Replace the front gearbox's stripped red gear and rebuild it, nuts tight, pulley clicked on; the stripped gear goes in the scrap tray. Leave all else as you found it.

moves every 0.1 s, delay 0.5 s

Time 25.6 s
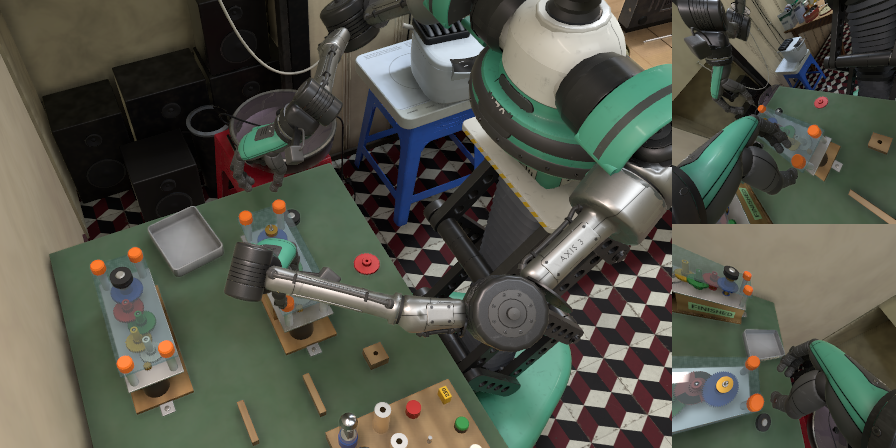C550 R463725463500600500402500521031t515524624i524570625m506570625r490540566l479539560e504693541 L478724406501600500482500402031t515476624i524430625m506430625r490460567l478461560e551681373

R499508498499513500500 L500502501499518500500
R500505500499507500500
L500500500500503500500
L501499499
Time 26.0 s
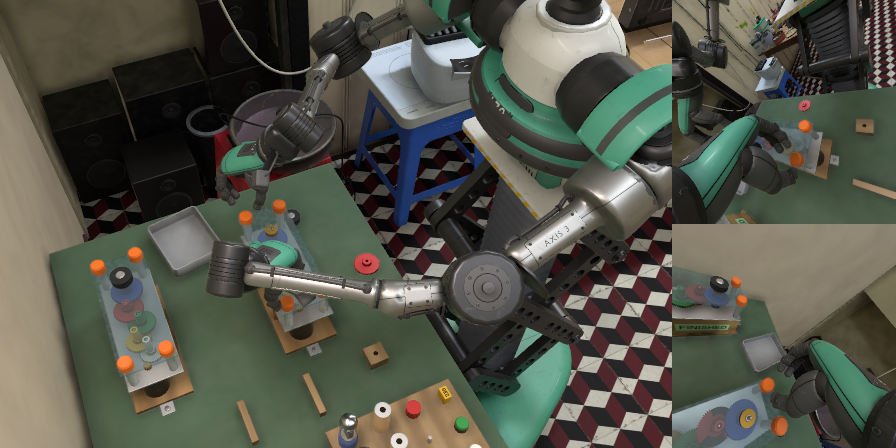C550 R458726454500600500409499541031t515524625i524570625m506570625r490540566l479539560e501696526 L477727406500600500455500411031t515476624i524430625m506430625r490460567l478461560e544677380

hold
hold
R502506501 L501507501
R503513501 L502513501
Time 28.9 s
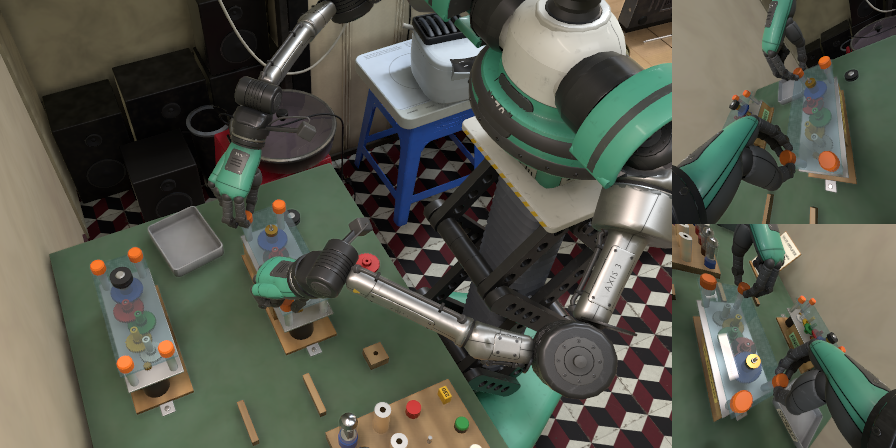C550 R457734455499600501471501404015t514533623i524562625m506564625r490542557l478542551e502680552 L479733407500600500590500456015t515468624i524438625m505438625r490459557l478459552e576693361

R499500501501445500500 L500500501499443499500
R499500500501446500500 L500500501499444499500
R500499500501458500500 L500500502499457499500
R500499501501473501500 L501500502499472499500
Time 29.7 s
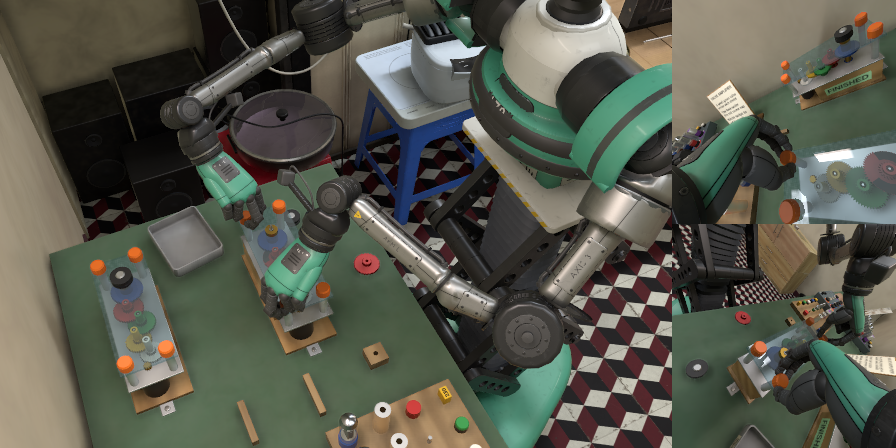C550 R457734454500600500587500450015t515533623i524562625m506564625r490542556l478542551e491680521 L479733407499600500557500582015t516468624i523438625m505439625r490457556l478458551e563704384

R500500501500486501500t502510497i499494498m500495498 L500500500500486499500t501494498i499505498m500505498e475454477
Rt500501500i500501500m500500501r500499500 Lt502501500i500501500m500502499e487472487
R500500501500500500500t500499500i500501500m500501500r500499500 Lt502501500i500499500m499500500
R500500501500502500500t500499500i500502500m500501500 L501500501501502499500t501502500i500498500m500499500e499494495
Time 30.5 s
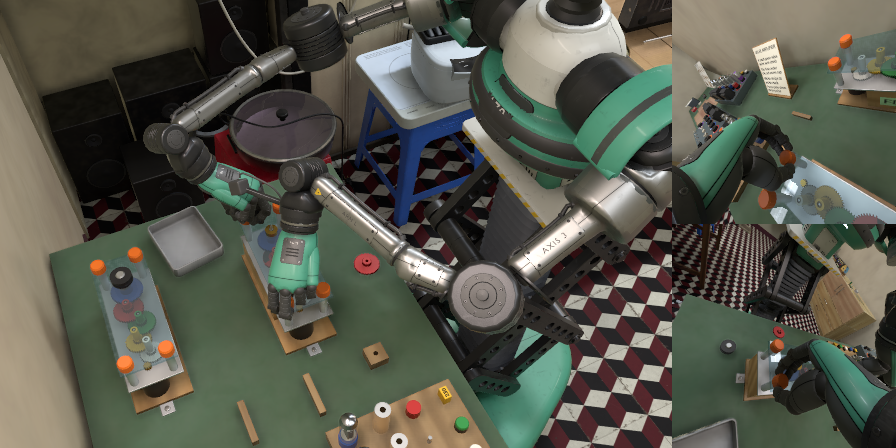C550 R457734454500600500600500493017t514532624i525563625m506565625r490542556l478542551e489677510 L478733407500600499516501599017t515469624i524436625m506437625r490457556l478458551e550688381

R501499501499558500500m500501500e514509560 L501500499501557500500t500502500m501497500
R501499500499559500500 L501500499501559500500m501498500
R502499499498558500500 L501500499501558500500
R502499499498556500500 L500500498501555500500m499500500
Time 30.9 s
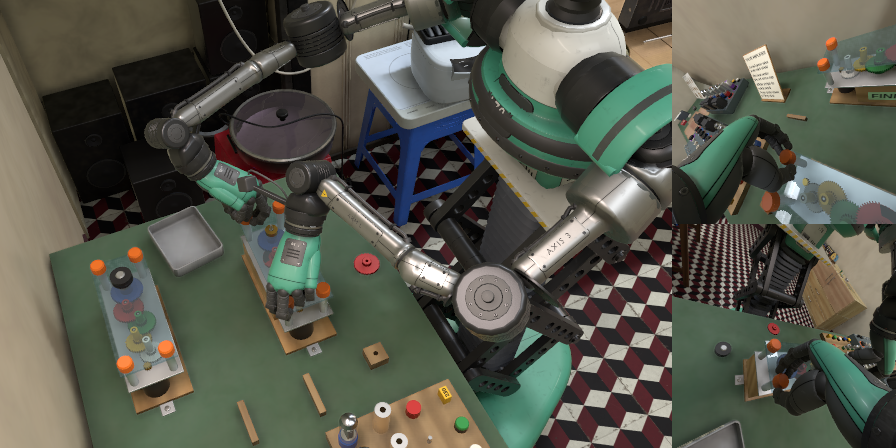C550 R457734455500600500594500467022t514530624i525566625m506567625r490542556l478542551e491679520 L479733408500600500542500591022t515471624i524434625m506435625r490457556l478458551e554685372

R502499499498553500500m500498500 L500500498501552500500m499501500e516482484
R502499499498548500500t500499500r500500501l500500501 L500500500501548500500
R502499500498545500500t500498500m500499500r500500503l500499503 L501500501502545500500t499502501i500504499m500499500r500502505l500502504
R502500500499544500500i499501500r500499503 L502500503502544500500t500497500i500507499m500501500r500503510l501502508
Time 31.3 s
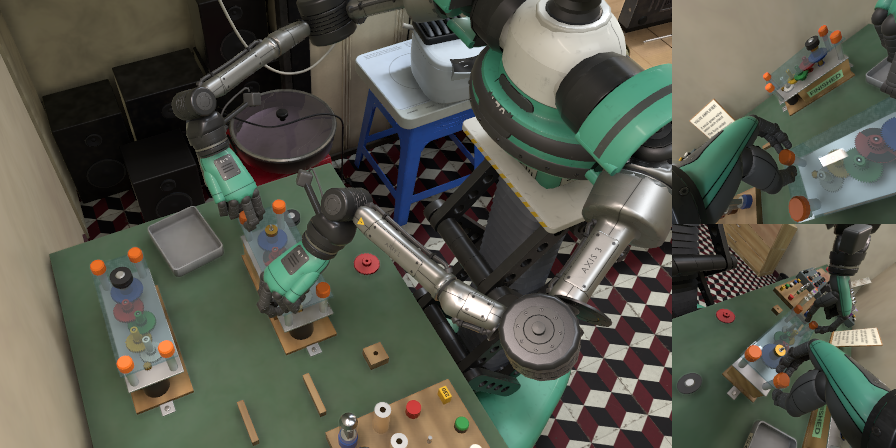C550 R457734455499600502541502409024t514528624i525566625m506569625r490542556l478542551e497682543 L479733408501600499595499531026t516473624i524432625m507432625r490457556l478458551e567679357

R502499500499544500500t501498500r500497504 L503500505502545500500t500492499i501510498m500504499r500502506l501501505
R502499500499546500500m500501500r500498503l501498503 L504500507501548499500t501486496i502514497m500507498r500499500l501499500
R503499499499551500500i500501501r500499503l501498503 L506500508501553498500t501488496i503515497m500506498r500500497l501500498
R504498498499556500500t507501501 L509499509502559497500t499508502i505508499m501497501r500500502l500501503
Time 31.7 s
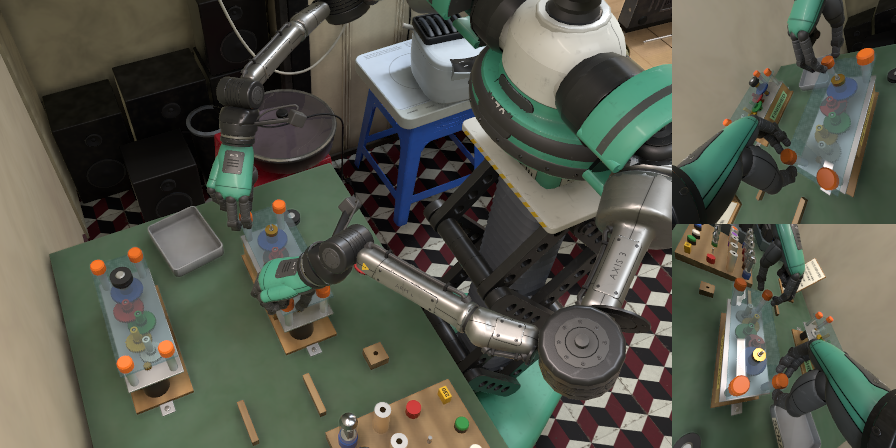C550 R457734455500600501470501405024t514528624i525567625m506567625r490542557l478542551e502680553 L478733406501600498593499462030t516473624i523426626m506432625r490457556l478459551e571673352

R505497497499558500500t511502501l500500502 L513499509502562497500i506507499r500501505l500502503
R507497496499558501500t515502501r500501501 L517499509502563497500i508507499r500500504e454494544
R507497494499555501500t520501502 L509499501501557499500l500500501e455487548
R501500496501549500500t507503501i500496500m500498501r500501503l500500502 L501500500500549499500t500496500i502501501m500502501l500499501e460485549
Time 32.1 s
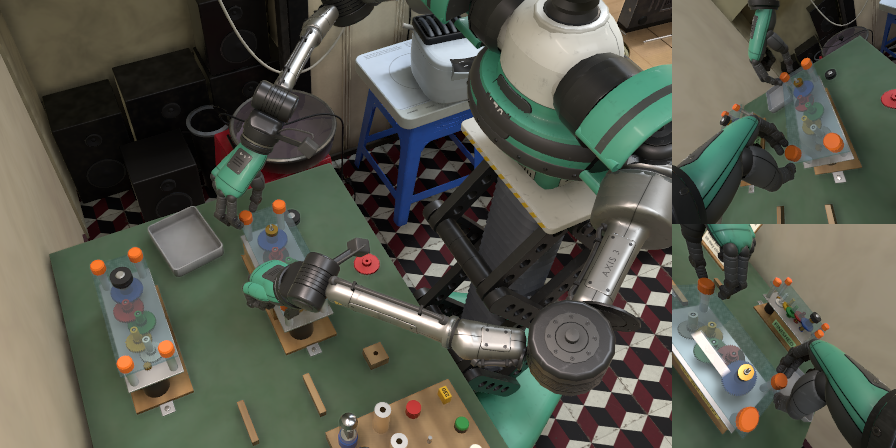C550 R457734455500600501419501442028t508524623i524567625m506568625r490539561l479539555e503685550 L476733404498600498553499415018t516464622i518426626m506436624r490459562l479460556e564674357

R498502498501530499500t498504500i500494499m500496500r500500503 L497501501500530498500t500494500i500503501m500505500
Rt495505500i500494500m500495500
R501500502500501499500t496501500i500499500m500499500 L501500501499501499500t501496499i499502499m500502499
R502499501500495499500t499510497i499496498m500496498r500500499l501500499 L502500500499495500500t501488496i498505498m499506498r500500498l500500498
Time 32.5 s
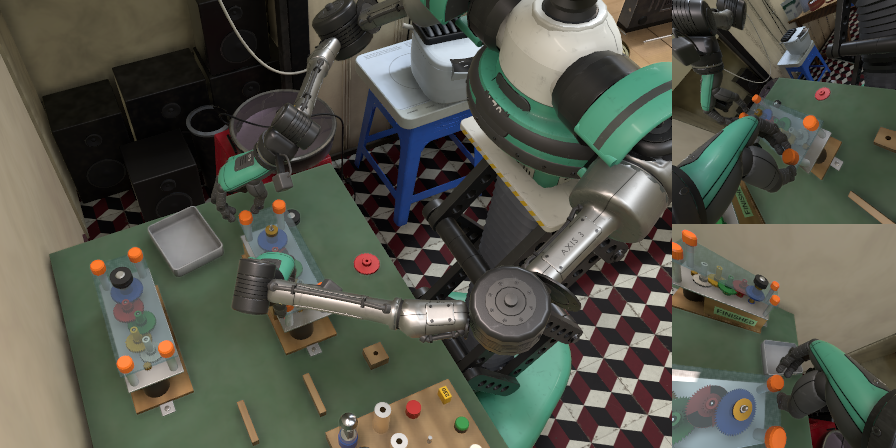C550 R458734455499600499402499518027t516526624i524568626m506568625r490540563l479539558e502696531 L479733407499600500474499404025t515473625i524435625m507433625r490460566l479462559e547673374

R501500501501477500500t500521492i498490496m500492496r500500497l501500497 L501500500499477500500t502479492i498509497m499509496r500500497l501500497
R500500501501457500500t500522492i498488496m499490496 L501500500500457500500t502477491i498509497m499510496r500500497
R501499502501445500500t501523491i498488496m499490496r500500497l501500497 L502499500500446500500t502477491i498510497m500510496r500500497l501499497e543508449
R501499502501442500500t502527488i498486495m499488495r500500497 L502499501500443500500t503477491i498512496m500511495r500500497
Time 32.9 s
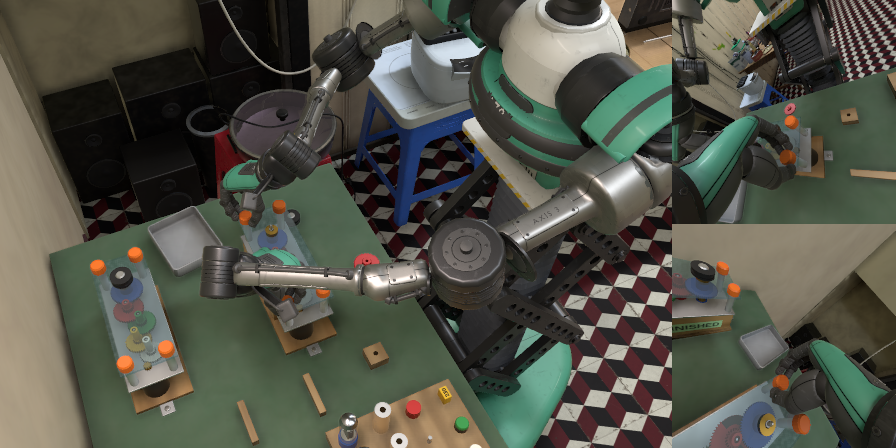C550 R458734454499600500414499551019t517529625i524562626m506564625r490540566l478539559e502698523 L478733407500600500442500419018t515469625i524437626m507436626r490460566l479461559e541670382

R501499502501442500500t502526489m500489495r500500497l500500498e503471547 L501499501500445500500r500500497l500500498
R501499503500444500500t501525490i498487495r500500497l500500498 L501499501500448500500i498511497r500500497l500500498
R501499503499448500500t501523491r500500497l500500498 L501499501501452500500t503478492i498510497m500510496l500500498e528490477
R500499502499453500500t501521492i498488496m500489496l500501498 L501500501500456501500t503479492i498509497r500499497l500499498
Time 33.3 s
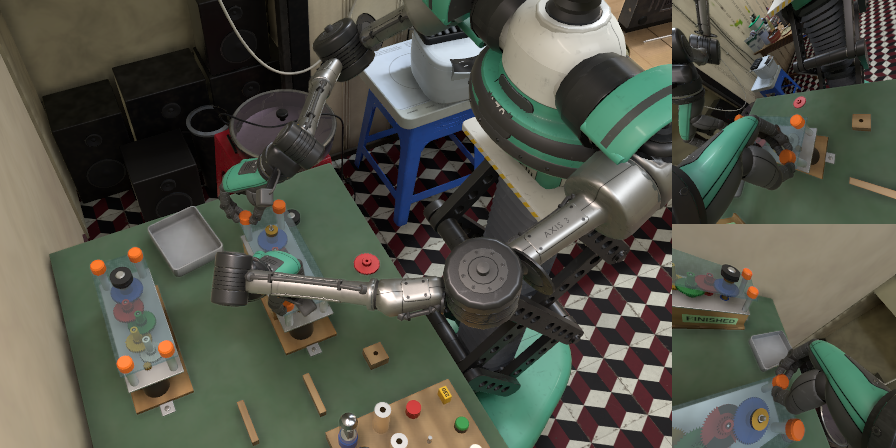C550 R458734454500600500401500513015t517532624i523561625m506562624r490540563l479539557e503694537 L478733406500600499478499402015t514467624i524438625m506437625r490460563l479461557e552673367

R500499502500457500500t501519493m500490496r499501498 L501500501500459500500t503481493i499508497m499509496l500499498
R500499502500459500500i498489496l500501499 L501500501500461500500t503482494i499508498m499508497
R499500501500460500500t500517494r500501498l500501499 L501500501500461500500t503483494i499507498r499499499l500499499
R499499501500460500500m499491496r500501499 L501500501500459500500
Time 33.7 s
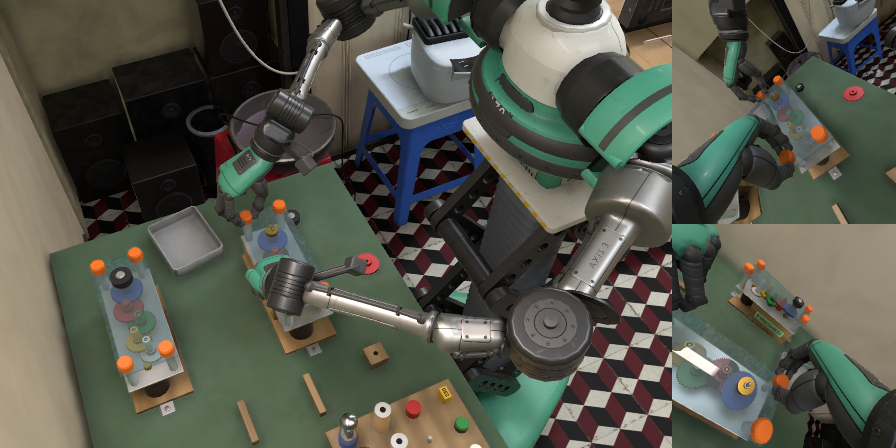C550 R458734455500600501422501438014t517534623i524562625m506563624r491540560l479539554e504684552 L479733406501600499552499414014t514467624i524438625m506437625r490460559l479460554e566672355

R499499502500459500500i498490497l500501499 L500500501500455500500t503484495r500499499
R499500502500456500500r500501499 L500500501499452499500t503485495r500499499
R498500501500452500500t501519493i498488496m500490496r500501499 L500500501499448499500e476515520
R498500501500448500500 L500500501499445499500
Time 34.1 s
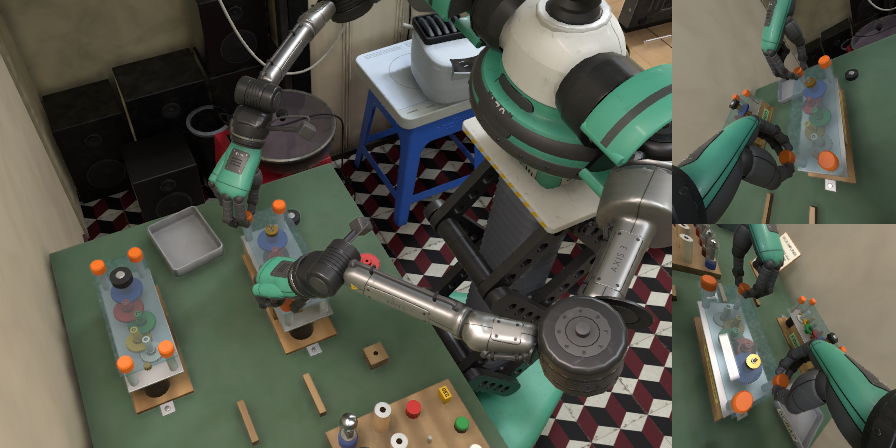C550 R458734455500600501471501404014t517533624i524562625m506563625r490541558l479540552e502680552 L479733407500600500590500456015t514467624i524438625m506437625r490459557l479459551e571669351

R498500500501445500500t501520493r499501499 L499500501499442500500
R498500500501443500500 L499499501499441499500e465515541
R498500500501442501500 L499499501499441499500
R499500499501446500500t501515495i499491497m500492497 L500499501499446499500t502488496i499506498m500506498
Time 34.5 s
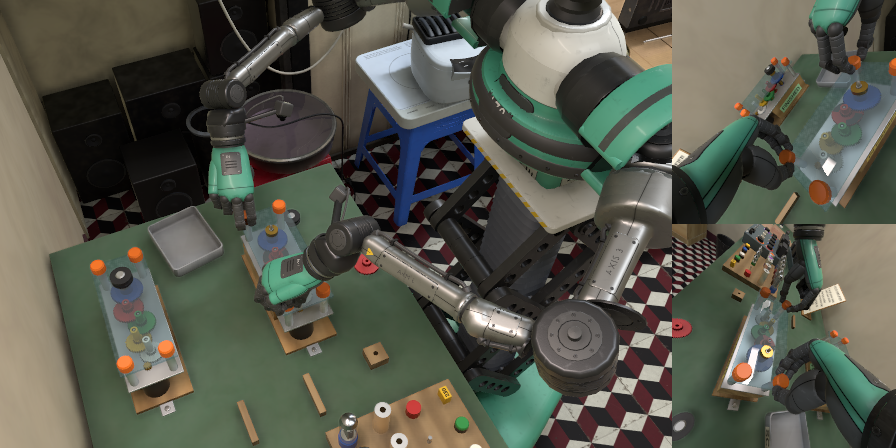C550 R458734455500600500530500405014t516533624i523562625m505563624r490542556l478541551e497682541 L479733407500600500598500518015t514466624i524437625m506436625r490458556l478458551e566675356

R499500499501466500500t500505498i500497499m500497499 L501499501499466499500t501496499i500502500m500502500
Rt500499500i500501500m500501500 L501499501500487498500t500501500i500499500m500499500
Rt500499500i500501500m500501500 Li500499500m500499500
Rt500498500i499501500m500502500 Lt500501500i500498500m500498500
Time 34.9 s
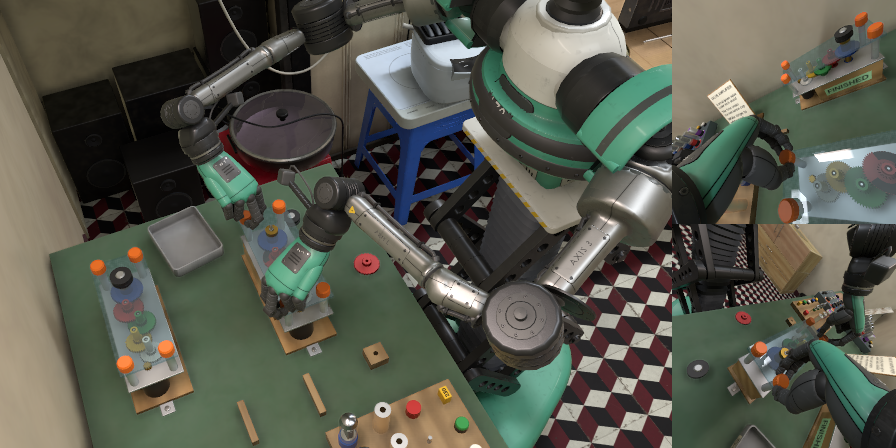C550 R457734455500600500588500453014t516533624i523562625m506563624r490542556l478542551e490679519 L479733407499600500554500584015t514467624i524438625m506437625r490458556l478458551e553682371

Rt500498500i500502500m500502500 Lt500502500i500498500m500498500
Rt500498500i500503500m500503500 L500500500t500503500i500497500m500497500
Ri500502500 Li499497500
Rt500499500m500501500 Lt500503500m500500499r500500501l500500501
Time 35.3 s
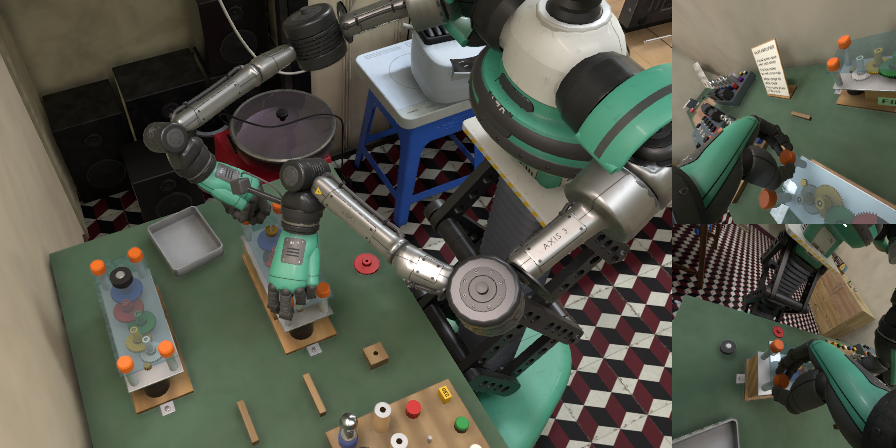C550 R457734455500600500600500491018t517532624i524564625m506565625r489543556l478542551e490677510 L479733407500600500517500599018t514469624i525437625m506436625r490458556l478458551e549684379

R501499500500505500500m500498500 L501500500500505500500t501502500r500500503l501502503e501496494
R501499501500522500500e500504523 L501500500500523500500t501502500m501500500r500501503l501502505e509492480
R501500501499540500500t499498500m500499500r500499504l500499503 L500500499500540500500r500502507l500501503
R502499501499552500500t499497500m500501500r500499503 L501499499500552500500l500500502
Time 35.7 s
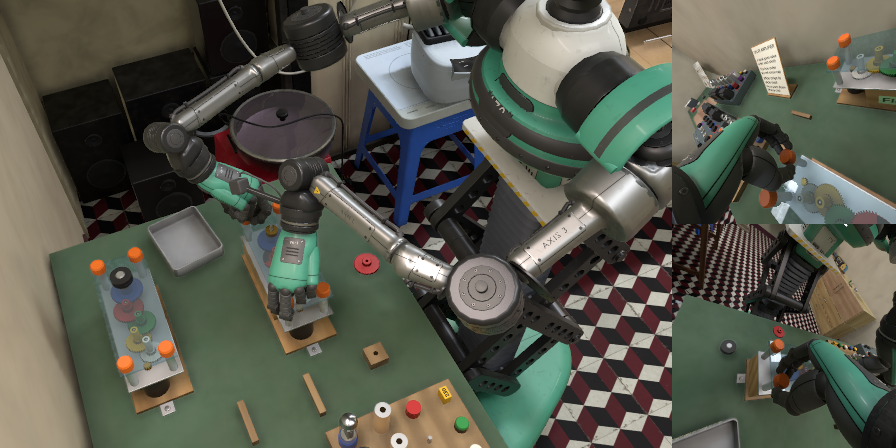C550 R457734455500600500600500491022t517530624i523566625m506568625r489543556l478542551e490677510 L479733408500600500517500598023t514471624i525433625m506433625r490458556l478458551e549684379

R502499501499557500500 L501499499500556500500t500501500l500500502e532484459
R502499501499559500500r500500502l500500502 L501500498501558500500r500500502
R502499500498558500500i500501500r500500504l500500503e519500555 L501500498501558500500l500500502
R502499500498556499500l501500502 L501500498501556500500r500500501l500500502
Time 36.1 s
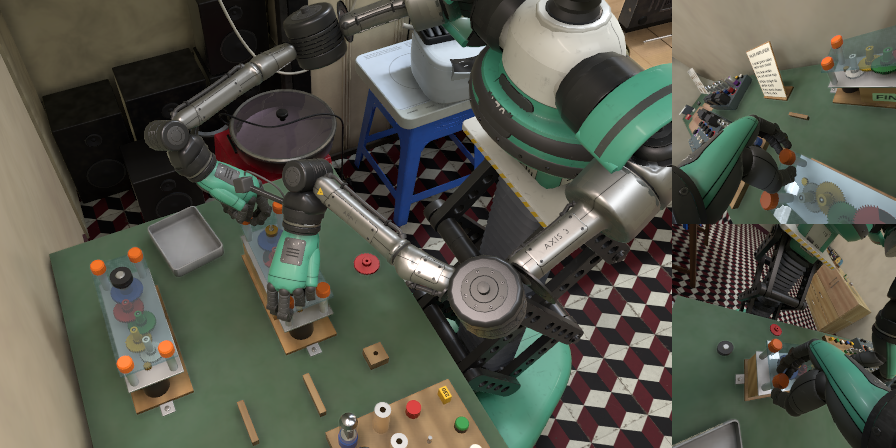C550 R457734455499600501596501472023t516529624i523567625m506567625r489542556l478542551e490679519 L479733408500600500537500593026t515473624i524432625m506433625r490458559l479460555e552681372

R502499500498554499500r500500503l501500502 L501500499501554500500r500500501e520480481
R502500500498548500500m501501501r500500502 L500500499502549500500e510478487
R502500499499543500500t499499501r500500502l500500502 L500500500502544500500l501501501
R502499499499541500500e508505508 L501500501502541500500i501506499
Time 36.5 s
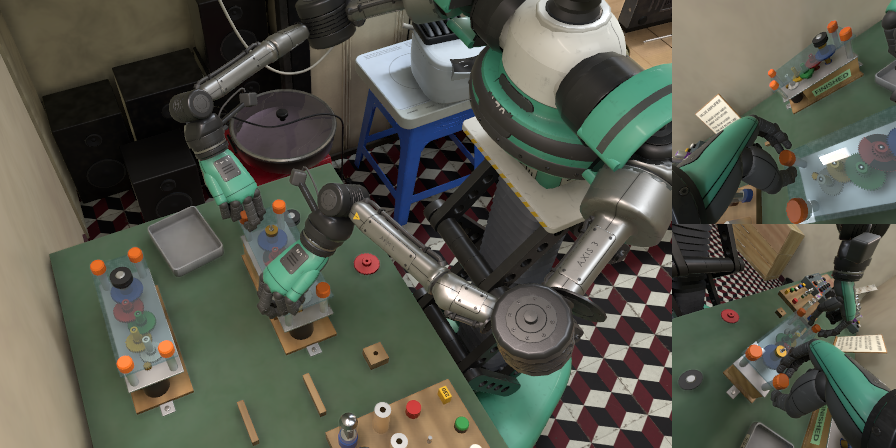C550 R457734455499600501546502411026t516526624i523567625m506567625r490541560l478541555e497682541 L479733407501600499592499539027t515474624i524432625m507432625r490460565l478460557e565675357

R502499500499541500500 L503500503501541500500i501508499
R501498501499541500500r500499501l501499501 L504500506501543500500i501510498
R502498500499544500500 L505499508502546499500i502512498
R503498499499551500500t505502500 L507499509502553498500i504513497
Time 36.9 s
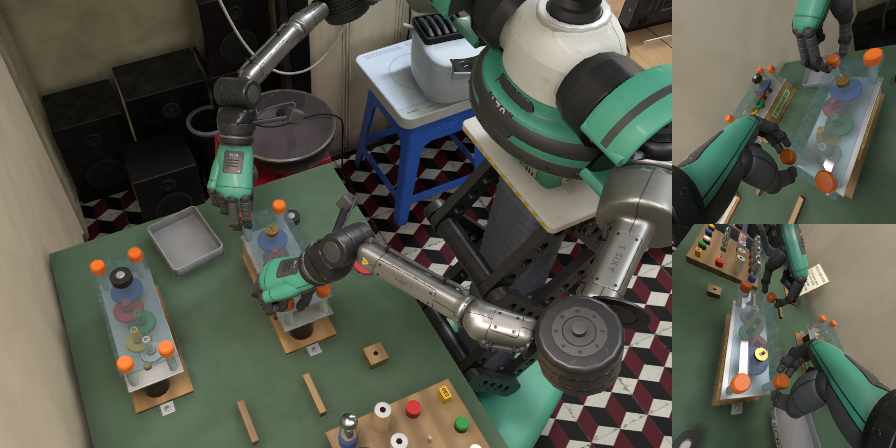C550 R458734455500600501476501403027t516526624i523568625m506568625r490541564l478540557e502680553 L479733406501600499595499467030t515474624i523427626m507432625r490460566l478460559e570667351

R504498498499556500500t508503500r500500501 L510499509502559498500i505513497
R505498497499559500500t512503500 L514499510502563497500i506513497
R507497496499558500500t517503500e495524445 L510499504501561499500i503505499
R504499495501555500500e496518445 L503499500501555499500i502503500
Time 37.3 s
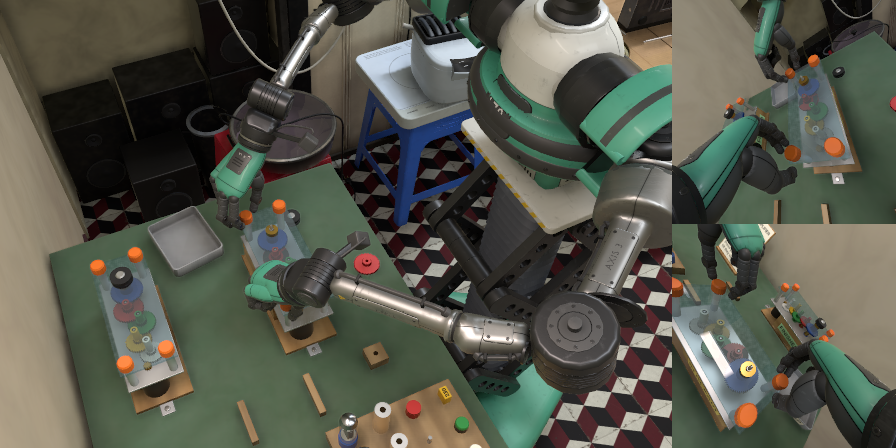C550 R457734455500600500426501432029t510524625i523568625m507569626r490541565l478540559e504684552 L476733404499600498562499422030t515474624i519426626m506432625r490460566l479461559e565669355

R499501497501544500500t500504500i500497500m500495499 L498500499501543499500t500497500i501496501m500504500
R498502499501524499500t496502501m500494500 L497500501500524499500t500496500i500494502m500505500
R499500502501507499500t496502501i500496501 L499499502499507499500t500496500i499494501m500505500
Rt498503500i500496500m500501500 Lt500496500i499497501m500499500
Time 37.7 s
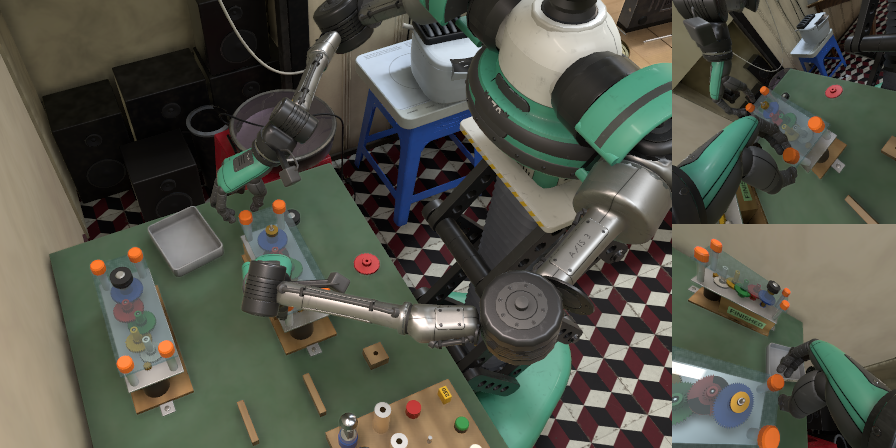C550 R458734455500600498400500504027t513527624i523568625m507569626r490541566l479539559e503695535 L478733407499600499487499401024t515474624i524437624m506433625r490460566l479461559e549672370

R502500500501490500500t499503499i500499500m500498499 L502499500499490500500t500499500i499500500m500501499
R501500500501470500500t500512496i500496498m499494497r500500498l500500499 L501500499500470500500t501490497i499506499m499506498r500500499l500500499
R501500501501452500500t501515495i499494497m499492497r500500497l500500497 L501500499500452500500t502480493i499511497m499511496r500500497l500500497e536507450
R502499501501444500500t501515496i499493498m500493498l501500497 L502499499500444500500t503472489i498514496m499515494l501500497
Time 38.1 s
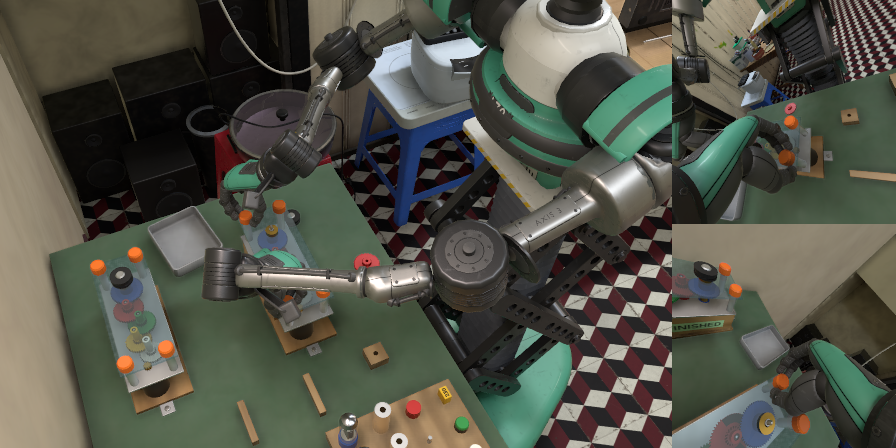C550 R458734454499600499414500551021t516529625i523565625m507564625r490541566l479539559e502698523 L478733406500600501441500419022t515471624i525434625m507435625r490460566l479461559e541670382

R502498501500442500500t501519494i499492498m500492497r500500497e503473551 L502499500500444500500t503470487i498514495m499517492r500500497
R502498501500443500500t501523492i498489497m500489496r500500497l501501498 L502499500500446500500r500500497l501499498
R502499501500446500500t501523491i498488496m499487495l500500498 L502499501501449500500l500500498e535491471
R502499501500450500500m499486494r500500497l500500498 L501499501501453501500t504473488r500500497l500500498
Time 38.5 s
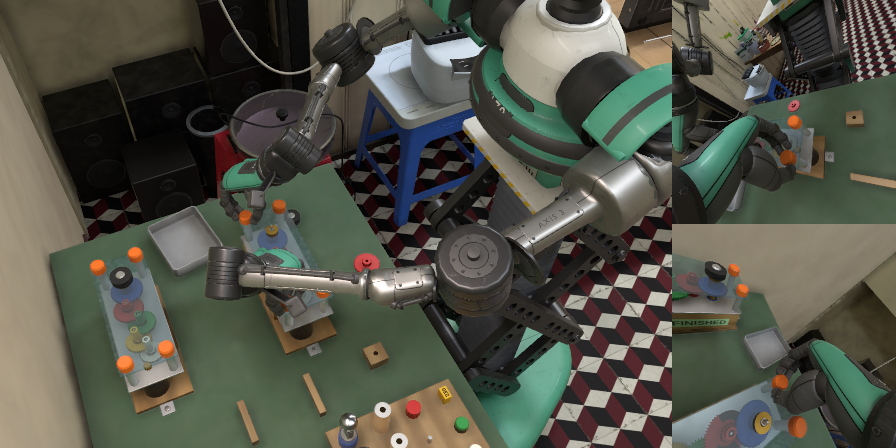C550 R458734454500600500404500526016t516531624i524563625m506562624r490541565l479539559e502695533 L478733406500600499465499406018t515468624i523435625m506436625r490460565l479461559e548672371

R501499501499453500500t501521492l500500498 L501499500500457501500t504474489i498511496m501514493r500500497l500500498
R501499501499457499500t501519493i499489496m500487494r500501497l500501498 L501499500500460501500t503476490m501513494l500499498
R501499500500460499500t501517494m501488495r500501497l500501498 L501499501500461500500t502477491i498510497r500499498l500499498
R501499500500461500500t500516494i498490497m501489495 L501499501500460500500t502478491
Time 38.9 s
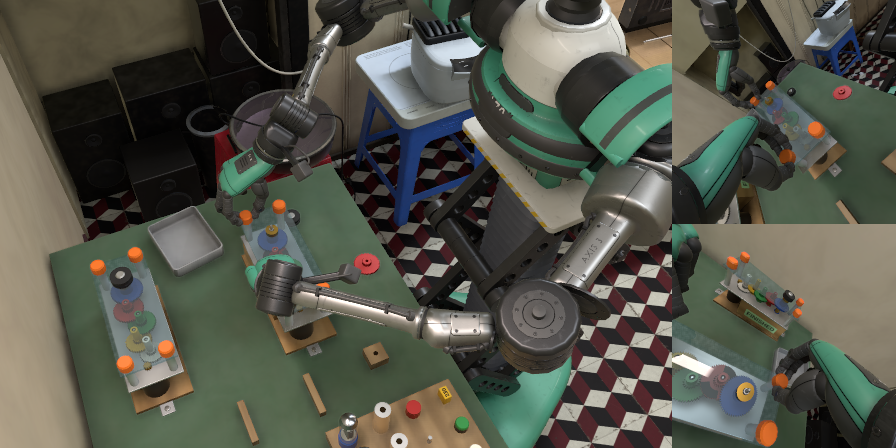C550 R458734455500600501414500449014t517534624i523563625m506563625r490540561l479540555e504685551 L479733406501600499541498409014t515466623i523437624m505438625r490460562l479461555e564671356

R501499500500460500500t500515494i498492497r500501498l500501499 L501500501500458500500t502479492r500499498l500499499
R501499500500458500500t501515495m500490496l500501499 L500500501500455500500i499510497m500513495r499499499l500499499
R501499500501455500500r500501499 L500499501500451500500t502480492r499499499
R500499500501451500500t502518493i499491497m500489495r500501499 L499499500499447500500e475514521
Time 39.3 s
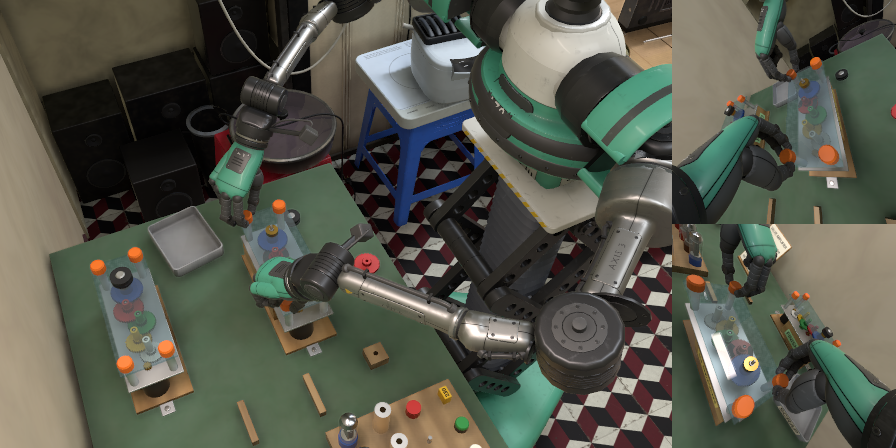C550 R458734455500600500462500408014t516534624i524563625m505563625r490541558l478540553e502680553 L479733406500600499585500448015t515466623i523437624m506437625r490460559l479460553e570667351

R500499500501447499500t502519493 L499500500499444500500
R500499500501445500500t502520493m499488495 L499499500499442500500i498508498m499512495r500498499l500499500
R500500500501443500500 L499499500499441500500i498506498m499511495e465515540
R500500499501443500500 L499499500499442499500t502479492
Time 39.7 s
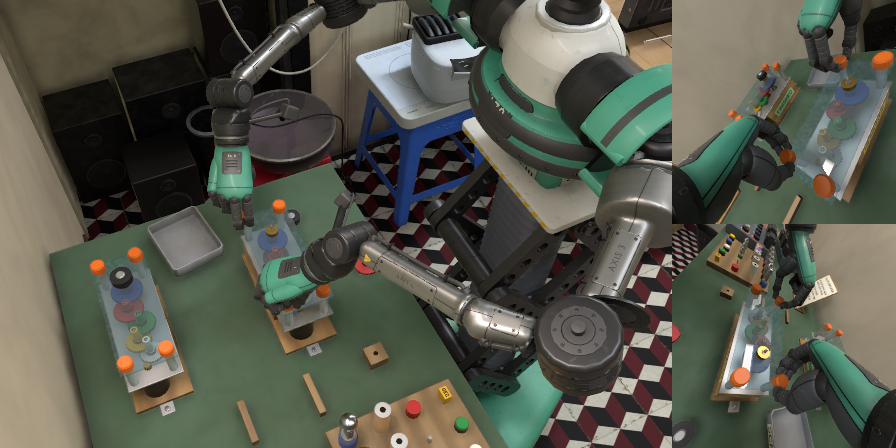C550 R457734455499600500519500402015t515533624i523563624m506563625r490542556l478542551e498682544 L479733407501600500600499506015t515467623i524437624m507437625r490459557l478459551e567672354

R500499499501452500500t501513496i499495498m500493497 L499499500499451499500t501487496i499504499m500506497
R501499499501473500500t500502500i500499500m501499500 L499499500500472499500t501498500i500501500m500501500r500501500
Rt499499500i500501500m501502500 L500499500500491499500t501501500i501499500m500499500
R501500500500500501500t499499500i500502500m500503500 L500499500500500499500t502501500i501498500m500499500
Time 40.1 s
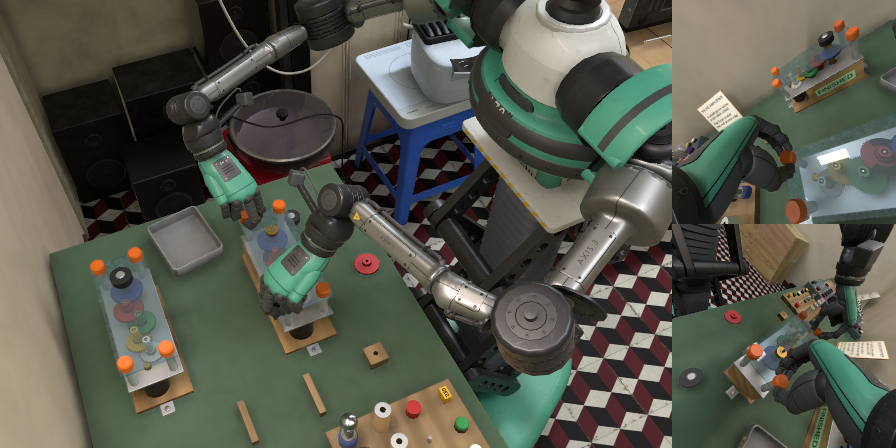C550 R457734455499600500581500441014t515532624i524562624m506562625r490543556l478542551e491680523 L479733407499600501566500575015t515468623i524438624m507438625r490457556l478458551e554678367

R500500500500509501500t499499499i500502500m500503500e499499509 L500500500500509499500t502501500i500497500m500498500
R500500501500526500500t499499499i500503500m500503500 L500500500500525500500t501502500i500497500m500498500e511491479
R500500501500542500500t499498499m500503500 L501500499500541500500m500498500
R501500502499552500500 L502500499500552500500i500500499
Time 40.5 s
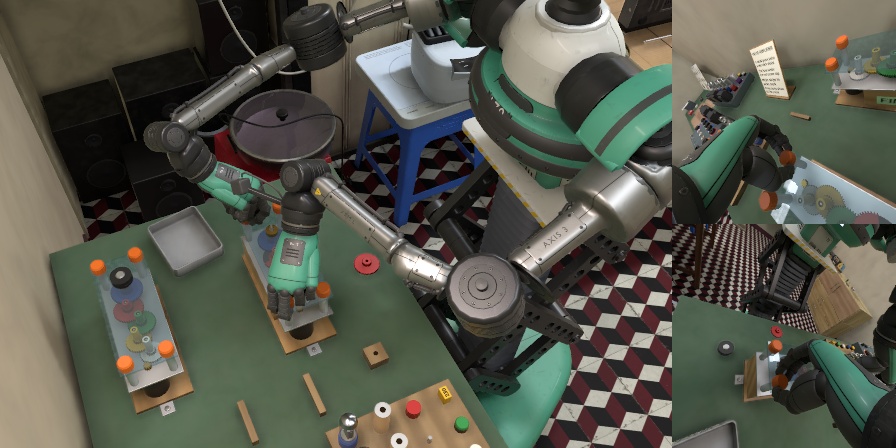C550 R458733454501600500600499492017t516531624i524562625m506562625r490543556l478542551e489677510 L478733407499600500517500599018t513470624i523438625m506437625r490457556l478458551e548682378

R501499502499557500500t500498500r500499502l500499502 L503500500500557500500i500501500e533484460
R501498502499559500500t500498501i500501501r500499503l500499503 L503500500500559499500
R501499501499558500500r500498507l501498506e519499554 L502499500501558499500t500501500i500499501m500499500r500502502l501502502
R502499500498556500500i500501501l500499504 L501500499501556500500i500498501r500502506l500501503
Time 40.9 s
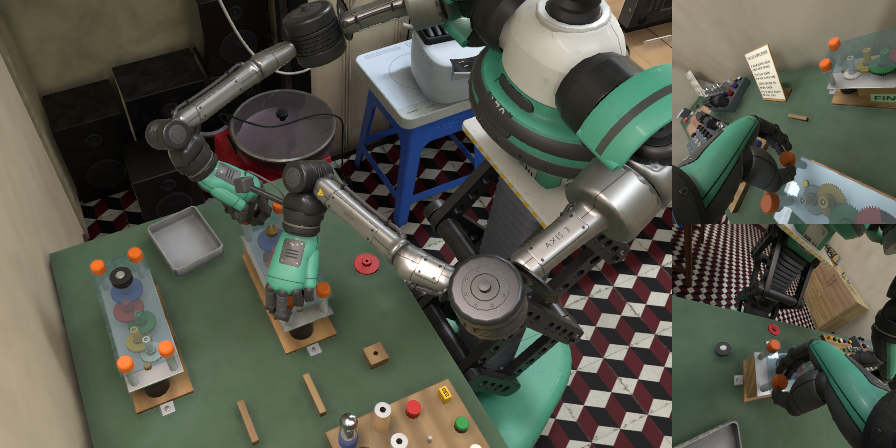C550 R457734454500600500595500469022t515529624i524565624m506566625r490543556l478542551e490679519 L478733407500600500539500592023t515472624i524435625m506435625r490458556l478458551e552679370

R502499500498553500500r500499503l500500503 L501500499501553500500m500499500l501502505e518481483
R502499500498548500500m500501501r500500502l500500502 L500500499501548500500m500499500r500500504
R501500500498543500500r500500502e511501516 L500500499502543500500e501484495
R500500499499540500500r500500502 L499500499502541500500r500500501l500500501
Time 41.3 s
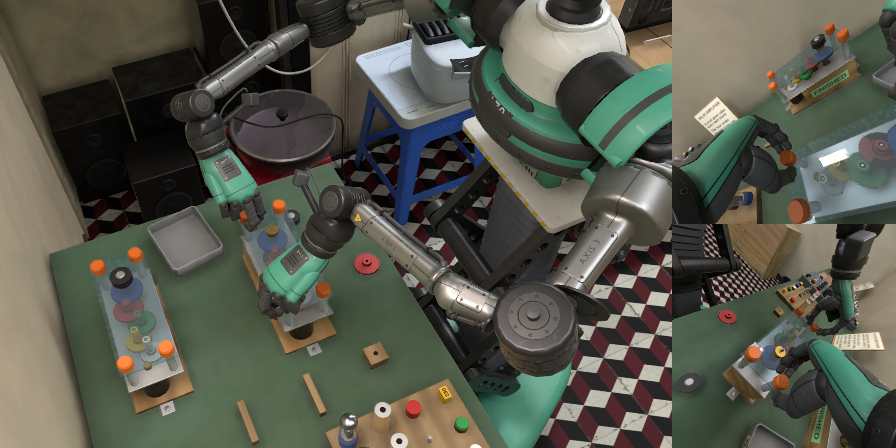C550 R458733455499600501544501410026t515526624i524567625m506567625r490542558l478541553e497681542 L479733407501600499593500536024t515473624i524435625m506434625r490458556l478458551e565672356

R500500499499540500500r500500502l501500501 L499500499501540500500
R500499499499541500500 L499500500501540500500
R500499499499543500500 L499499500501543500500
R500499499500548500500l500499501 L499499500501549500500r500500501l500500501
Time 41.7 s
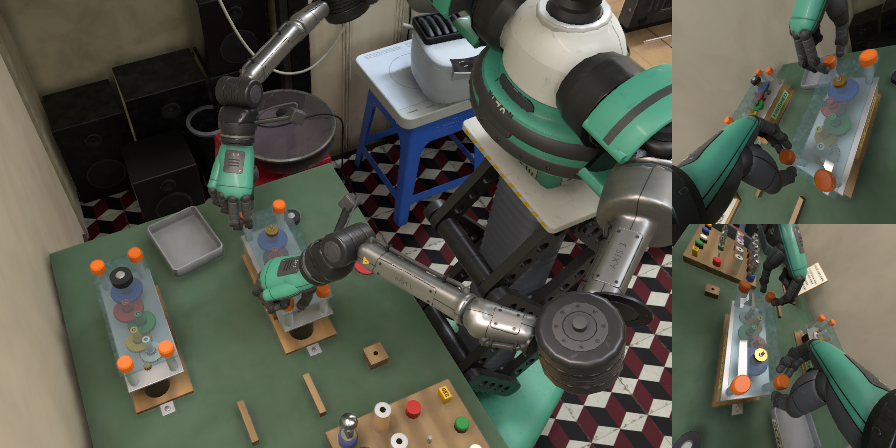C550 R458733455500600501474501404027t515526624i524568626m506568625r490540563l478540558e502680553 L479733407501600499594499465026t515474624i524433625m507432625r490460562l479460556e569665351

R499500499500554500500 L499500501501554500500i500499500
R499501500500557500500e494525455 L499500501501557500500r500500502l500500502
R499500500500557500500 L499500501501557500500r500500502
R499500500500554499500 L499499501500554500500
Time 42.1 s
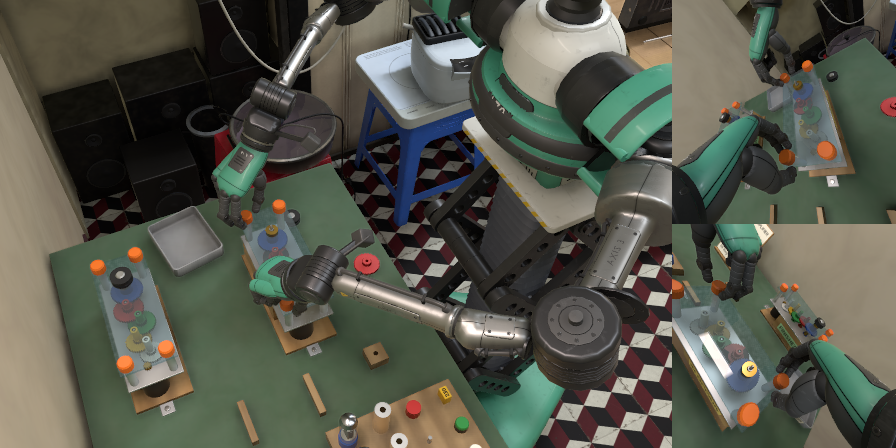C550 R458734455500600500425500433027t515526624i524568626m506568626r490540565l479540559e504684552 L479733406501600499560499420026t515474624i524433625m507432625r490460563l478460557e565668355

R500500499500545499500t500504500i500495500m500495500 L500499501499544500500t500498501i500504500m500504500r500500501l501501501
R501500500501525499500t500505500i500494500m500494500 L500499500499525500500t500496501i500505500m500505500
Rt500505500m500494500 Lt500496500i500505500m500505500
Rt500501499m500499499 Li500501500m500501500
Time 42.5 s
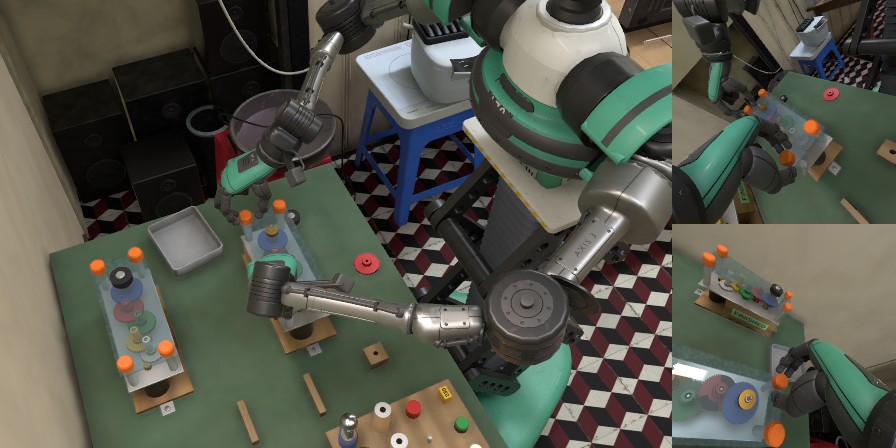C550 R458734455499600499400499503027t515526624i524568626m506568626r490540566l479539560e502695535 L478733407500600500488500401027t515474624i524432625m507432625r490460565l478460558e549671369

Rt501509497i499495498m500496498r500500499l500500499 Lt501488496i499505498m500505498r500500499l500500499
Rt502518494i498491496m500492496r500500497l501500497 Lt503478493i498510497m499509496r500500497l500500497
Rt502519494i498490496m500491496 Lt503476491i498512496m499511495l501500497
R500499500500493500500r500500497l501501497 L501499500500493500500t503476491i498513496m499511495r500500497
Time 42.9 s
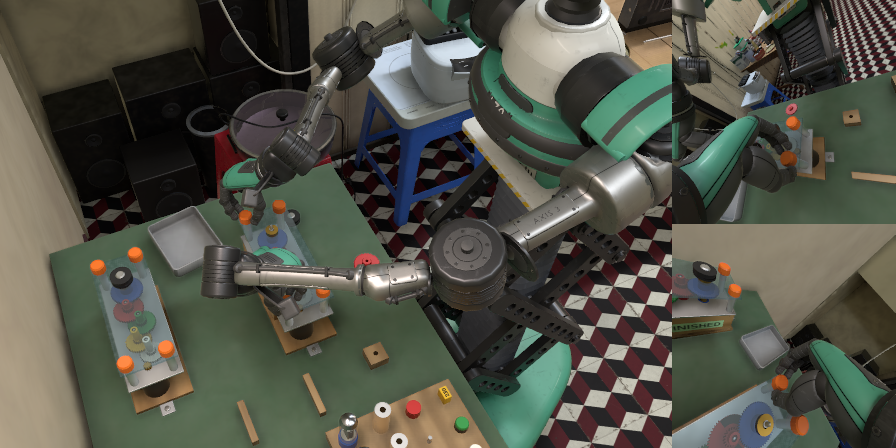C550 R458734454500600499414500551020t515529625i524563626m506564626r490540566l479539560e502699523 L478733407500600501442501419021t515472625i524436625m507436625r490460566l479461560e541670382

R501499500501473501500t501519494r500500497l501501497e498490527 L501499500499473501500r500500497l501499497e520502468
R501499501501454501500t501518494 L501499500499454501500
R502499501501444500500t502520493i498490497m500492496r500500497l500500498 L502499499500444500500t503478492m500510496r500500497l500500498e542504448
R502499501500442500500t502523492i498489496m500490496l500500498 L501499499500443500500t503479493i498512496m500509497r500500497l500500498
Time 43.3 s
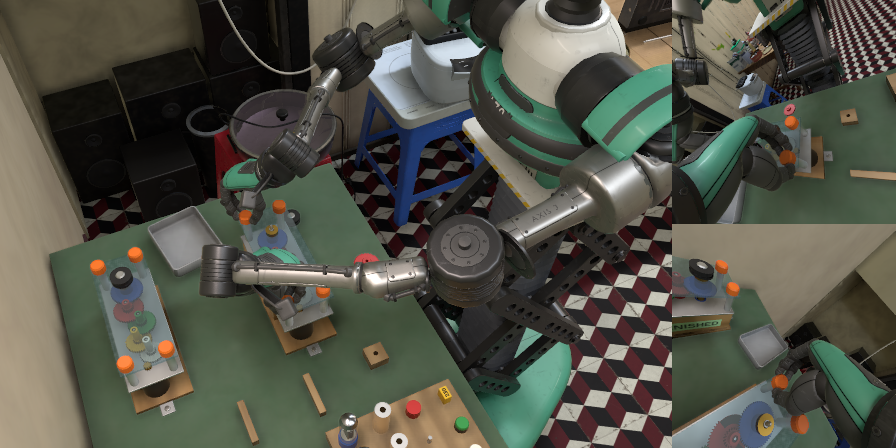C550 R458734454500600500414500551016t515531624i524561625m506562625r490540563l479539557e502699523 L478733407501600500442500419015t515468624i523437625m506439624r490460564l479461557e541670382

R502499501500443500500t502524491i498487495m499489495r500501497l500500498 L501499499500445500500t503481494i498511497m500508497l500500498
R502499501500445500500l500501498 L502499500500449501500t502483495i499510497r500499498l500499498e535491470
R502499501500449500500t502521492 L502500500500453501500t502485495i499509497m500507497
R502499501500453500500t502520493i498487496r499501499 L502500499500457501500t502487496i499508498m500506498r500499499l500499499
